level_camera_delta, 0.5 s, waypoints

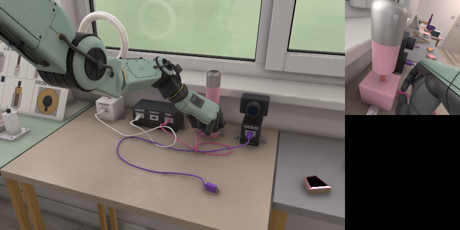R 109 473 846, 15 94 32, 90 0 -43, 1, tips 21 41 129, 24 69 131, 8 54 76, -13 51 68. Base. Camera 514, 0 44 90, 100 1 0

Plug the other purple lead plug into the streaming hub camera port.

R500489497500500500508t501496500i499506499m499499512r500498511 B500500500
